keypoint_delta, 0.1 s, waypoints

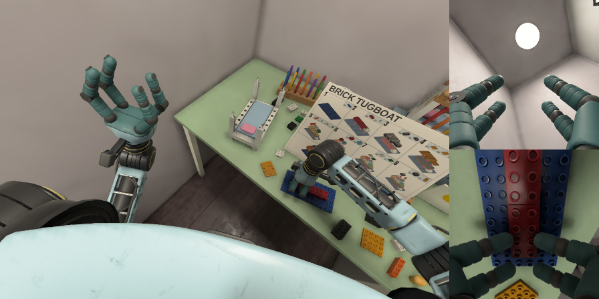R 277 633 230, 1 100 0, -46 0 -89, 19, tips 19 -18 109, 19 17 109, -19 17 108, -19 -17 109. L -149 166 221, 30 -95 7, 93 27 -26, 46, tips 19 31 131, 19 -31 131, -19 -31 131, -19 31 131. Base. Head 14 59. Camera 656, 0 86 51, 100 0 0

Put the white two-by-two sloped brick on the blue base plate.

R501419500497500495501500503t500500500i500500501m500500500r500500500 L501500500503501498495499500t500501499i500500500m500500500r500500500 B500501500
